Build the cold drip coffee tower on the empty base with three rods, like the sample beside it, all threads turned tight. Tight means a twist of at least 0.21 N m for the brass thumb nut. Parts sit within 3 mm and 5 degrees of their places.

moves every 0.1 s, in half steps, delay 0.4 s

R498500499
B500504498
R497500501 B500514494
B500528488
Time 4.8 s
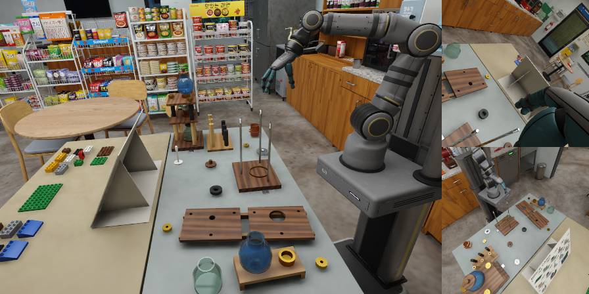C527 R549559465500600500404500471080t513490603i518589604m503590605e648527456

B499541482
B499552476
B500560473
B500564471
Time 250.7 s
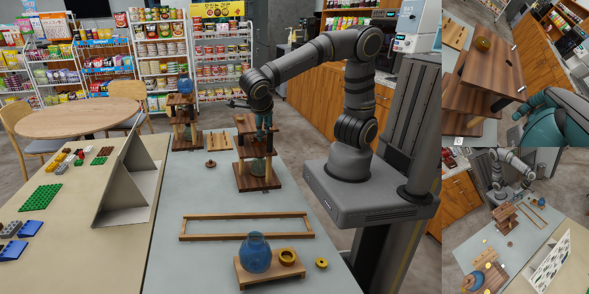C527 R534590436500600501546499589029t512511604i513568605m506537562e596524437

R533560425500452500500
R534560423500450500500
R534560423500450500500
R534560423498452499500
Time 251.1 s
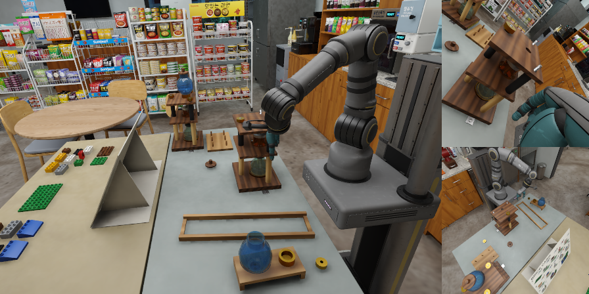C527 R540601422499600500517500599029t512511604i513568605m506537562e599524435

R533560425499452497500
R531560424499452497500
R533560425498450499500
R533560425498450499500
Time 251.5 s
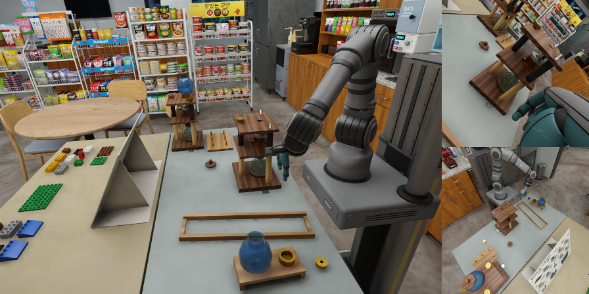C527 R546611409499600501489499599029t512511604i513568605m506537562e598525432

R534560423498450499500
R534560423498452499500
R532560422498452499500
R533560425498452499500
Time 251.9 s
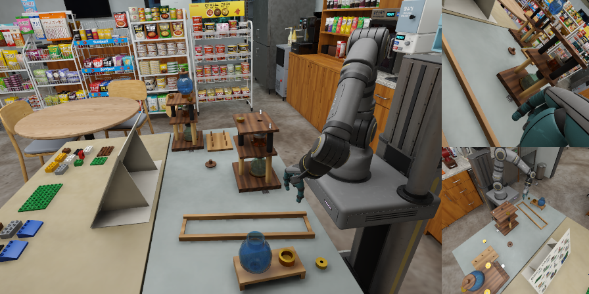C527 R551621396500600500462500593029t512511604i513568605m506537562e595526425

R533560425500452500500
R531556430500454500500
R526548437498460499500
R522538450498466499500
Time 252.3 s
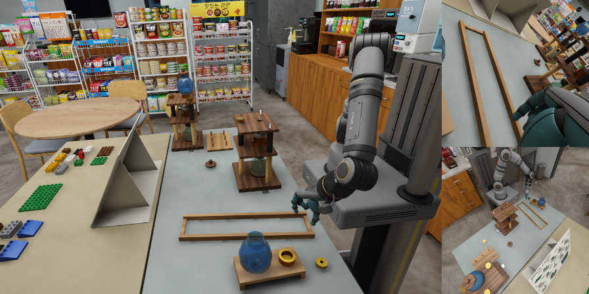C527 R557631384500600500438500579029t512511604i513568605m506537562e593530416

R515528463498474499500
R511520476498482499500
hold
R501504496
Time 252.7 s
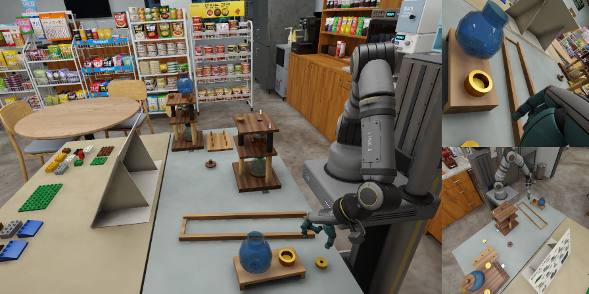C527 R562640372500600501421500561029t512511604i513568605m506537562e592534408

hold
hold
hold
hold
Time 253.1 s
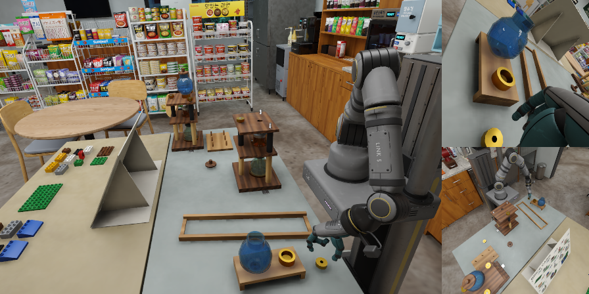C527 R564643368500600500415500553029t512511604i513568605m506537562e592536406

hold
R499498504
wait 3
R497518501t501502500i500498500
R499538502502498501500t501505500i501495500
R500548500t500502500i500499500
R500544500
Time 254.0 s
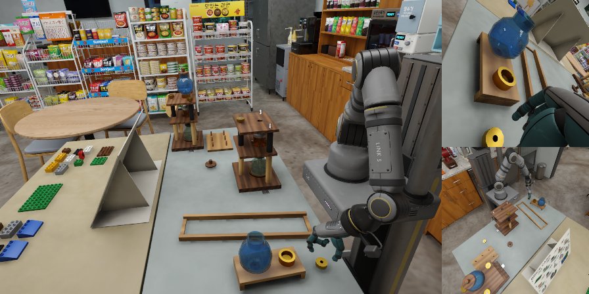C527 R564643368500600500415500553029t512511604i513568605m506537562e592535406

R497528501t500499500
R499516502
hold
R499500502
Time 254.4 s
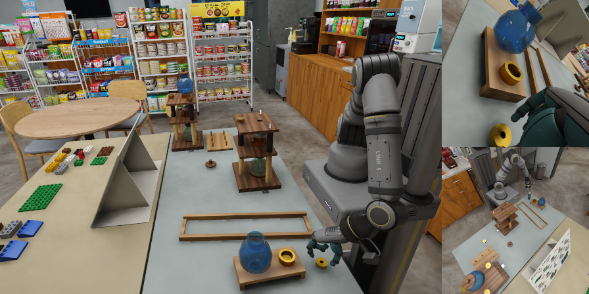C527 R564650368500600501415500552025t513513604i513566605m506537562e591539402

hold
hold
Rt500505500i500495500
hold
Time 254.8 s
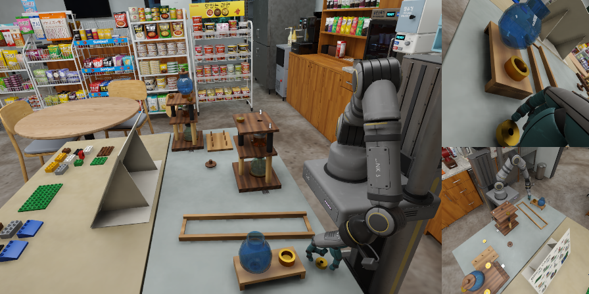C527 R564652368500600501415500552026t513513604i513566605m506537562e591540400

Ri500495500
Rt500504500i500495500
Rt500503500i500495500
Rt500503500i500495500
Rt500504500i500495500
Ri500499500
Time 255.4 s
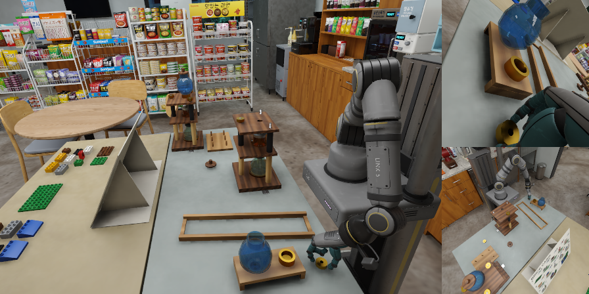C527 R564652368500600501415500552019t513517604i513561605m506537562e591540400

Rt500502500i500497499
Rt500506499i501492498m500500499
Rt501510498i502488497m500500497
hold
R499492502t501512497i501489497m500500497
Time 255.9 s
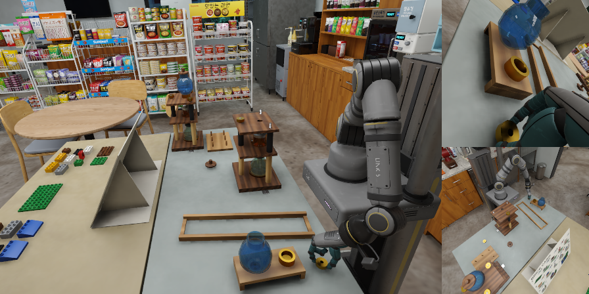C527 R564652368500600501415500552015t513520605i513558606m506537562e591540400

R499476502m500500497
R499462502
R499452502m500500497
R497454501
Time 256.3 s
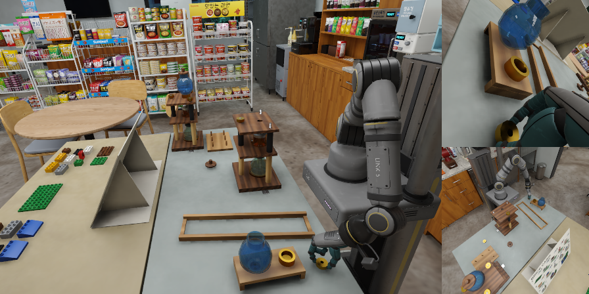C527 R564652368500600501415500552013t513520605i513556605m506537559e591540400

R497460501
R499472502m500500498
hold
hold
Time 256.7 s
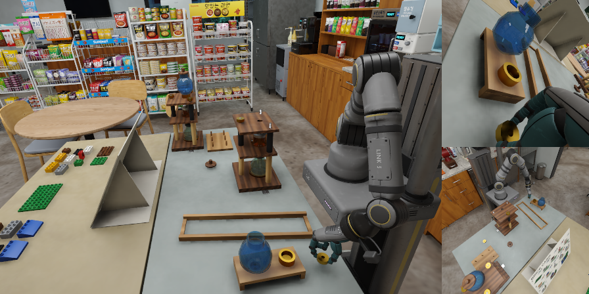C527 R564645368500600501414500552013t513520604i512556605m506537556e592536405

Rm500501499
hold
hold
B499497500
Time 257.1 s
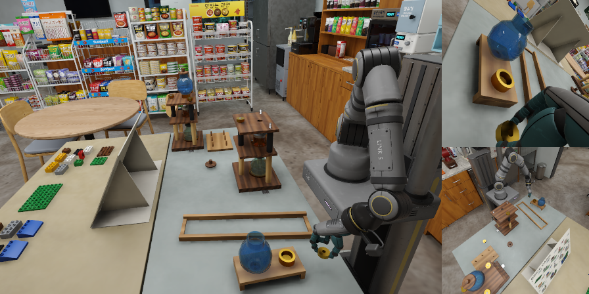C527 R564642368500600501415500552013t513520604i512556605m506537554e593535407

B496487500
B491472500
B487458500
B484448500
R499498502 B483442500
B482442500
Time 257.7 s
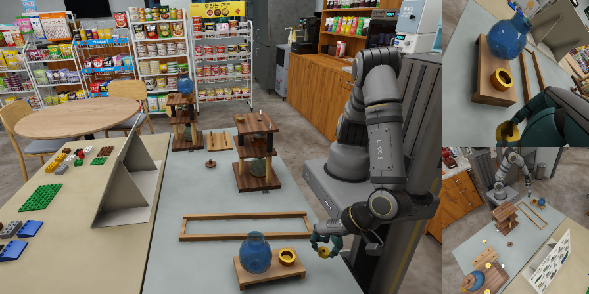C527 R564642371500600501415500552014t513520604i512556605m506538553e594535412

B483446500
B486454500
B490465500
B494479500
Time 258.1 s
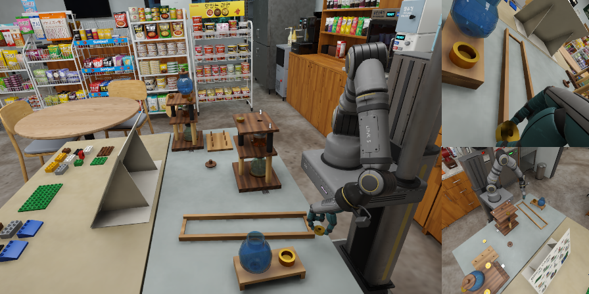C527 R568642394500600501415500552014t513520604i512556605m506538553e598535436

hold
hold
hold
hold
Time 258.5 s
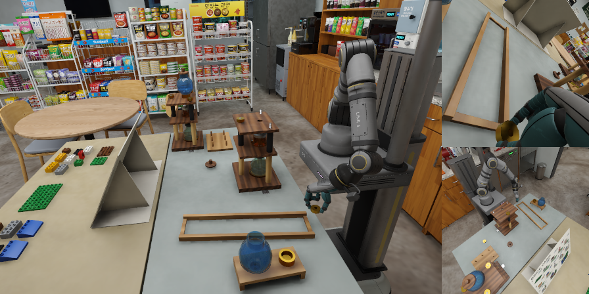C527 R571641411500600500415500552014t513520604i512556605m506538553e600535449

hold
R493482513500496500500
R485462524500492500500
R475436542500484500500
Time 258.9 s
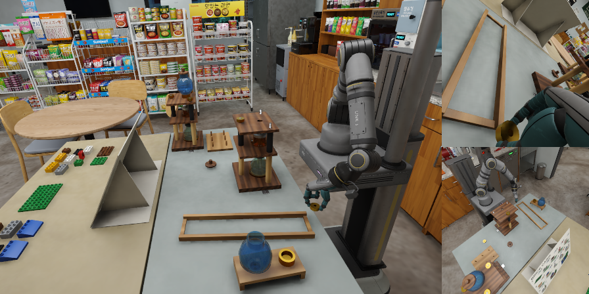C527 R572642412500600501415500552014t513520604i512556605m506538553e601535451

R466416554500480500500
R462402561500476500500
R458396566500476500500
R456392569500474500500
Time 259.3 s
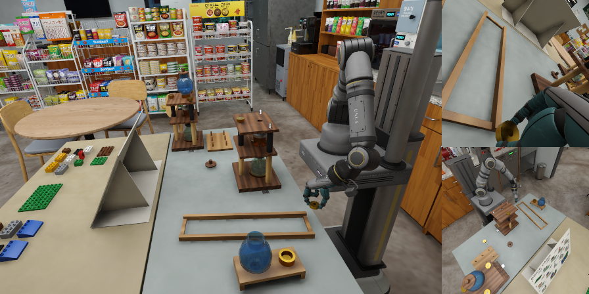C527 R571640414500600501414500550014t513520604i512556605m506538553e601533453

R456390571500474500500
R458390570500474500500
R458390570502474501500
R456390569502472501500
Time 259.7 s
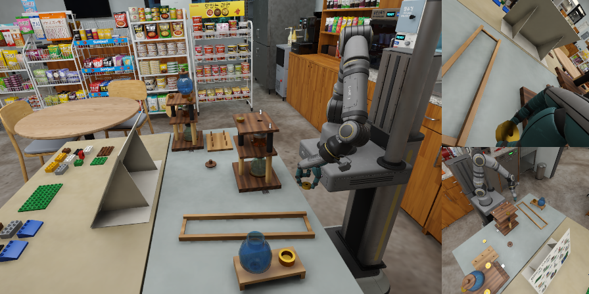C527 R564623424500600500407500538014t513520604i512556605m506538553e610524476

R456392571502472501500t500511497
R456394571502472501500
R456400569500472500500e532526571
R458416566500474500500e522524559
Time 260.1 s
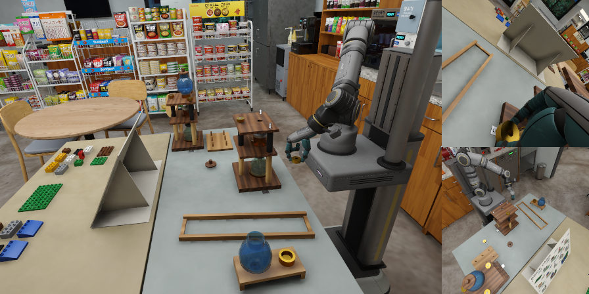C527 R557605435500600500403500524014t513520604i512556605m506538553e622524494

R461438563500476500500e512520549
R462464561502476501500
R462484559502478501500
R468500550502480501500
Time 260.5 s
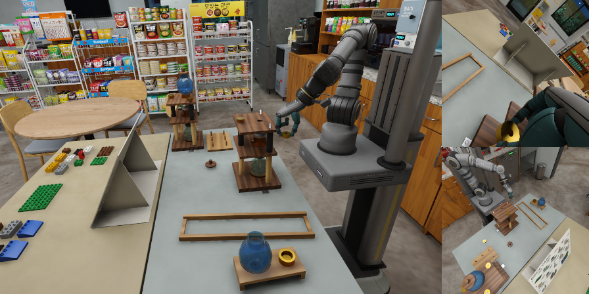C527 R551588446500600500400500508014t512520604i512556605m506538553e628528507

R473506539500484500500
R485506524
R492504512
hold
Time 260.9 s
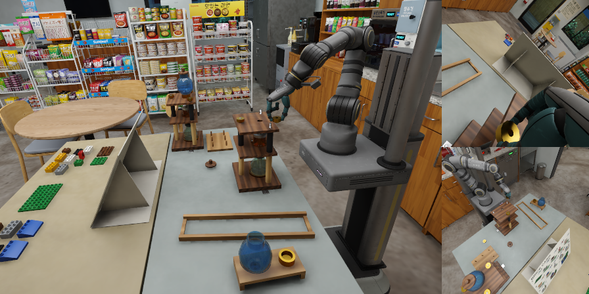C527 R544582456500600500400500495014t512520604i512556605m506538553e630531512

hold
hold
hold
hold
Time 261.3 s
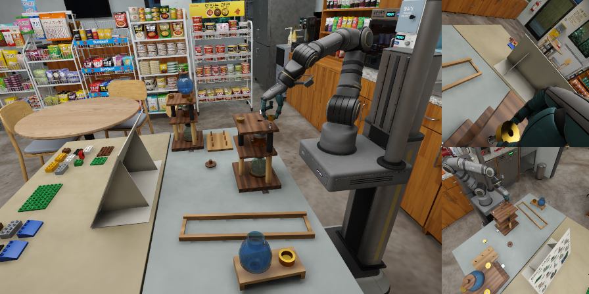C527 R542583460500600500401500489014t512520604i512556605m506538553e630532514

hold
R498500499
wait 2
R498500499
R498500499502500501500
R496502499
R498506499
R498510499
R498512499
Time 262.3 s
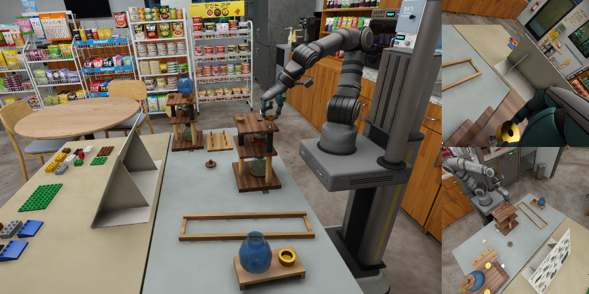C527 R542583460500600500401500489014t512520604i512556605m506538553e630532514

R497512501
R497512501
R499512502
R499512502
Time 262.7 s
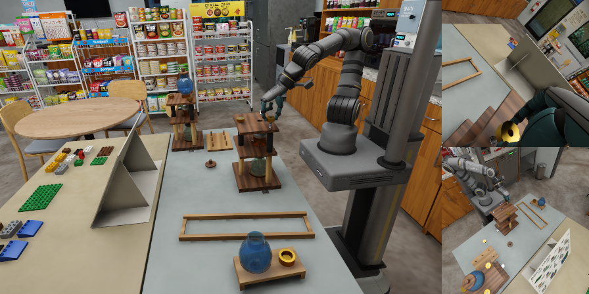C527 R542584460499600501401500489014t512520604i512556605m506538553e630531513

R500512500
R497512501
R498510499
R497506501
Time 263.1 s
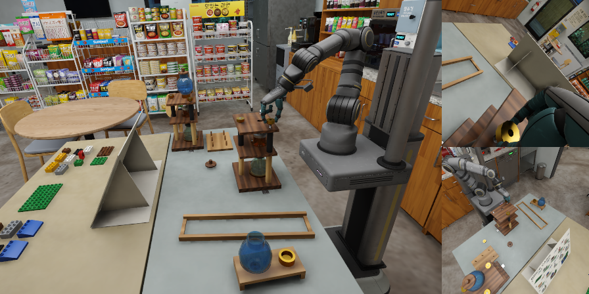C527 R542586460499600501401499489014t512520604i512556605m506538553e630531512

hold
hold
Rt501506499i501495499
Rt500499500i500499500
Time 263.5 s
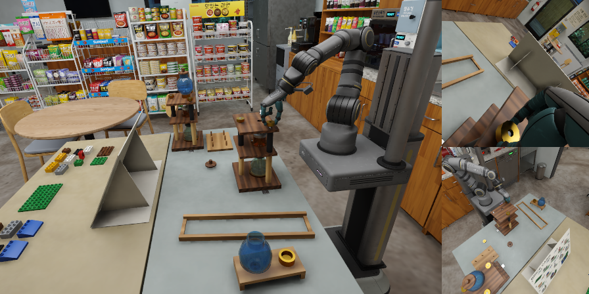C527 R542588460499600501401500489014t512520604i512556605m506538553e630531512

Ri500501500
Rt500498500i500502500
Rt500498500i500502500
Rt500497500i500503500
Rt500492500i500509500m500499503
Ri500510500m500500505
Rt501494500
Rm499500505
Rm499499504
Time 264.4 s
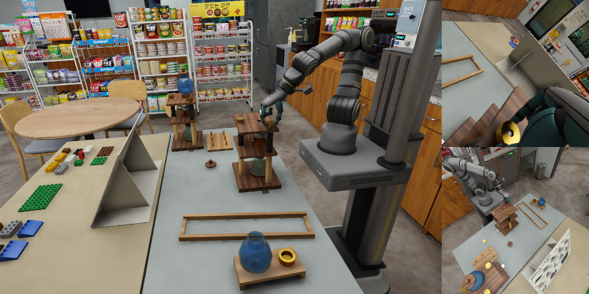C527 R542588460499600501401500489019t512517604i512559605m506538553e630531512

Rm500499504
R490500499498498499500
R475498498498496499500
R467498491498494499500
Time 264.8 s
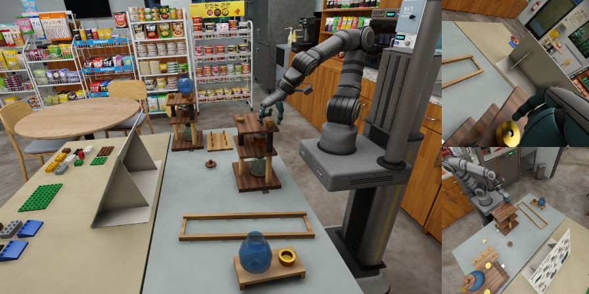C527 R542588460499600501401500489030t513510604i512568605m505537559e630531512

R473498480498492499500
R481500474500490500500t500501500
R482500473500490500500t501505500
R477500481500490500500t501508501
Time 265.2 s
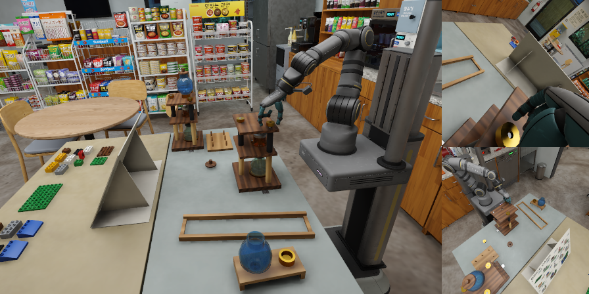C527 R540588459500600500401500488030t513510604i512568605m506537562e628530511

R473500493500492500500t501509501
R473500505500492500500t500510500
R475500517500492500500t498510500e487502508
R480500527500490500500t496509499
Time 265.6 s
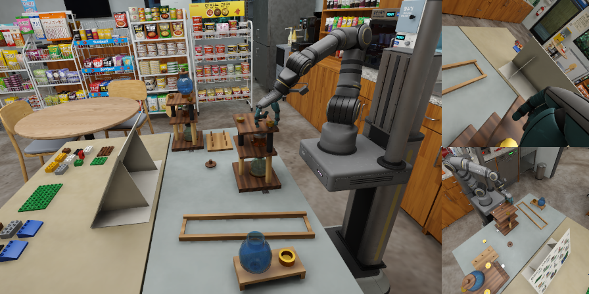C527 R537588456500600500401500483036t512504604i512568605m506537562e624528508

R487500536500490500500t492507499
R497502537500490500500
R507504534500488500500t487497500
R517504523500488500500t489492501
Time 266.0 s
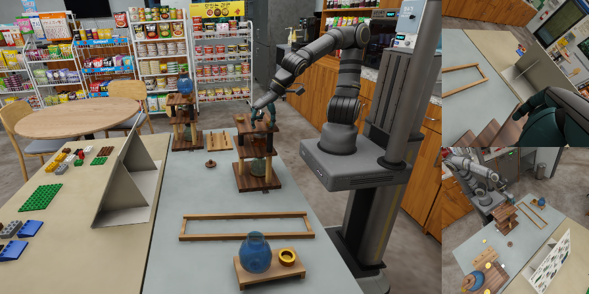C527 R534588455500600500402500479029t520510605i512568605m506537562e622528508

R524502511500490500500t492488501
R527502497500490500500t496487501
R527502484500490500500t500487501
R522500474500490500500t503489500
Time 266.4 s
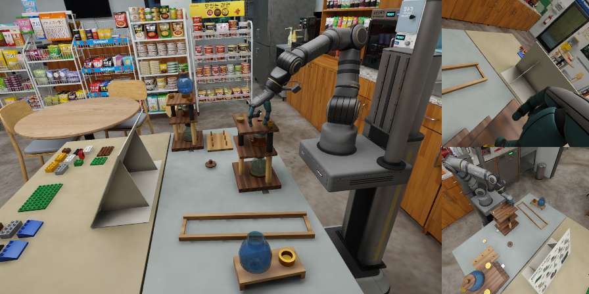C527 R532588460500600500403500474017t514522603i512568605m506537562e622529511

R514500467500492500500t506494500
R504500463500492500500t508497500
R493500466500492500500t509501501
R484500473500490500500t509504501
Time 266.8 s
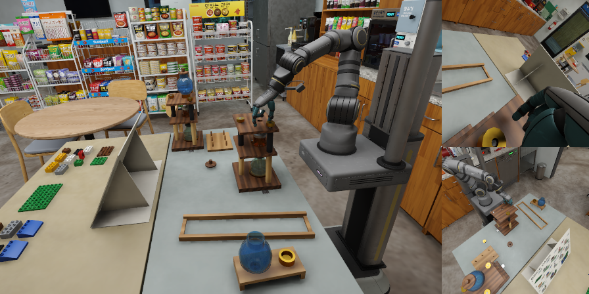C527 R537588460500600500405500468031t504509604i512568605m506537562e625532515

R476500485500490500500t507507501
R473500499500490500500t505509500
R473500512500492500500t502511500
R476500521500492500500t498511500
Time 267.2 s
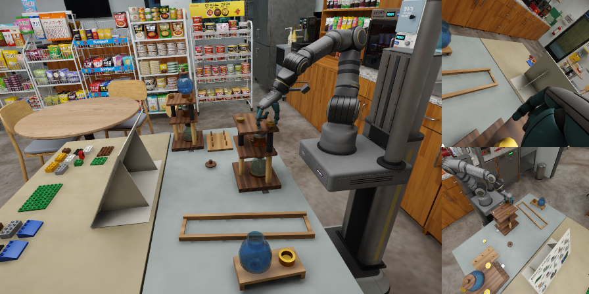C527 R538588455500600500407500463039t511501604i512568605m506537562e623530513

R479500531500492500500t495510500
R488500534500490500500t491508500
R498502535500490500500t487503500
R511502529500488500500t486496501
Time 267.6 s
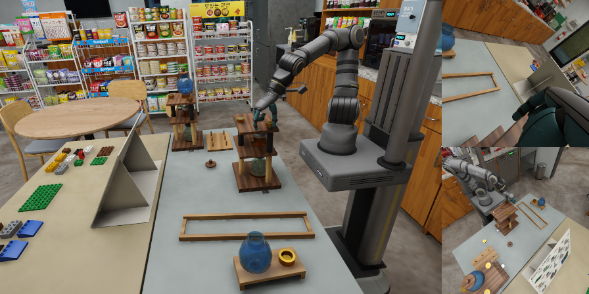C527 R535588454500600500409500458034t521506604i512568605m506537562e620530513

R521504520500490500500t486490501
R528504506500490500500t489485501e510518531
R530504492500490500500t494482501
R529502478500490500500t499483501
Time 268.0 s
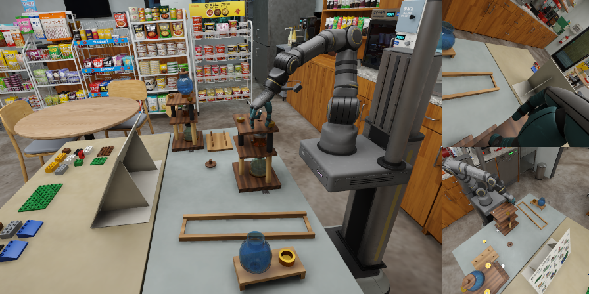C527 R533588458500600500411500454016t519524603i512568605m506537562e620531516

R521502469500490500500t504487501
R512500466500490500500t508492501
R501500466500492500500t510497501
R491500471500492500500t510503501
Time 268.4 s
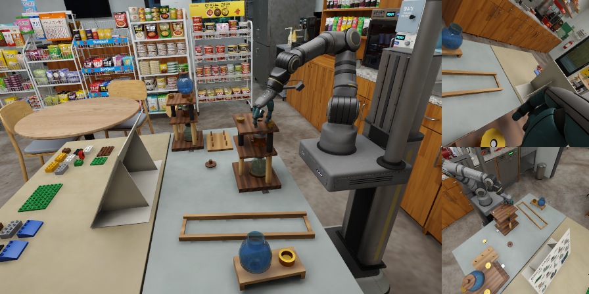C527 R537588459500600500414500449027t503513603i512568605m506537562e621534520

R481500481500492500500t509506501
R475500493500490500500t506509501
R470500506498490499500t503511501
R471500517500490500500t500513500
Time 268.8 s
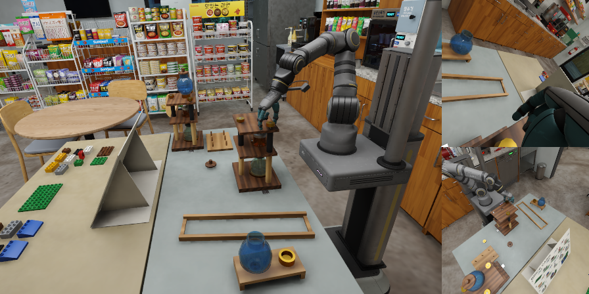C527 R539589454500600500417500445041t508499604i512568605m506537562e620533519

R474500525500492500500t496513500
R481500531500490500500t494511500
R490502535500490500500t489507500
R501502532500488500500t486501501
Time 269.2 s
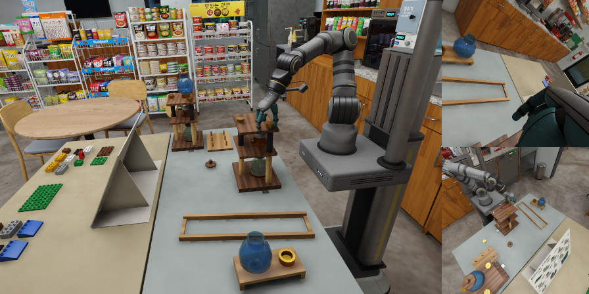C527 R536588452500600500420500441037t522502604i512568605m506537562e616532519

R515504524500490500500t485493501
R525504513500490500500t484486502
R534504501500490500500t485481501
R533504490501490498500t490476502
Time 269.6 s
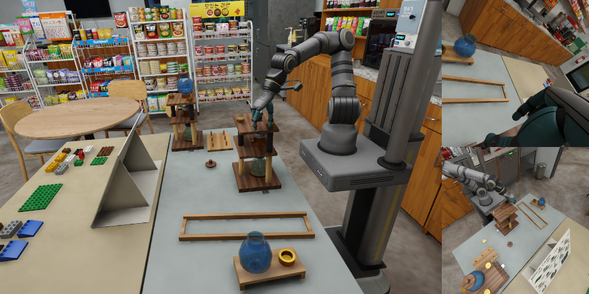C527 R534588455500600500422500438019t527521603i512568605m506537562e615533520

R531504479501490498500t497475501
R523502470501490498500t505479501
R512500466500490500500t508488501
R512500479t512496501
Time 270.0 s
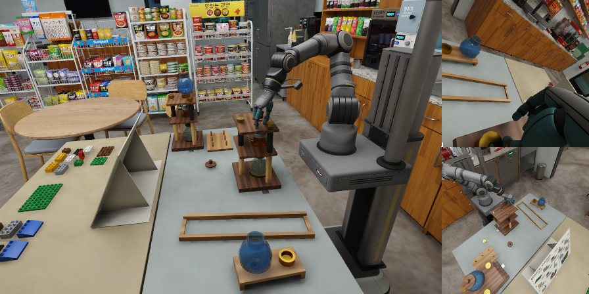C527 R537588458499600500426499433017t504523602i512568605m506537562e617536525

R523500502t512502502e512516519
R525500526500498500500t511506501
R510500544t506509501
R495500545t501509501
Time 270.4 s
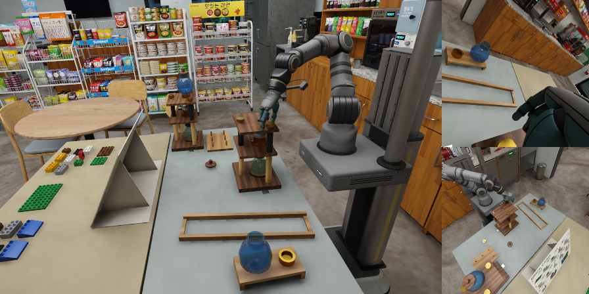C527 R540589454500600500430500429042t502498603i512568605m506537562e616536524

Rt499507500
Rt499505500
hold
hold
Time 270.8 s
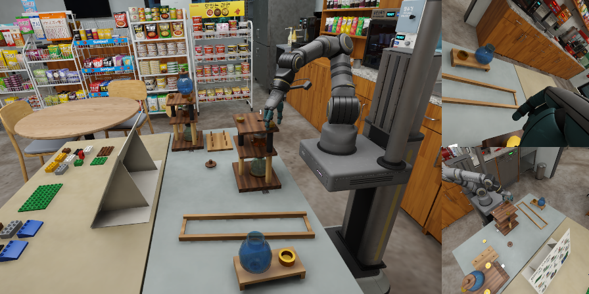C527 R543589457500600500431500428036t514504604i512568605m506537562e619540529

hold
R485500488
R476500477
R482500468
R494502468
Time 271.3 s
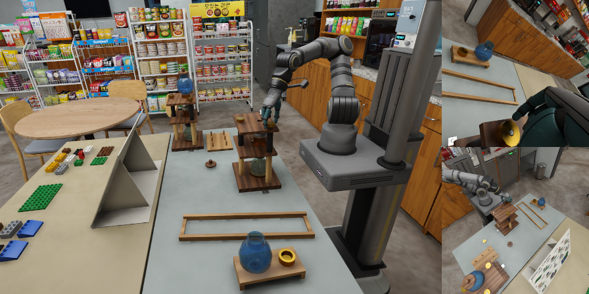C527 R542589460500600500431500428030t513510604i512568605m506537562e620540529

R501500468t500503500
R496500469t501507500
R486500474t501509500
R476500483t500510500
